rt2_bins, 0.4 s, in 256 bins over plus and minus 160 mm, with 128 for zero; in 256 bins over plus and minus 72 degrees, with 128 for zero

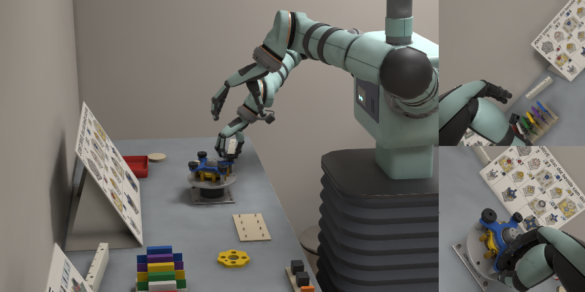R 387 -278 115, -1 -1 -100, 99 17 -1, 19, tips 10 24 104, 21 55 105, 4 55 104. L 436 239 405, 0 0 -100, -100 0 0, 81, tips 13 10 103, 18 -89 104, 3 -90 105. Base. Camera 643 1691 859, -11 -93 -34, -99 11 0

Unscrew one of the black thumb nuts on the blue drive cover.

0 128 128 128 128 128 192 238 127 109 138 129 140 134 128 135 131 128 128 128 128 128 128 0 128 128 128 128 128 128 128 128 128 128 128 128
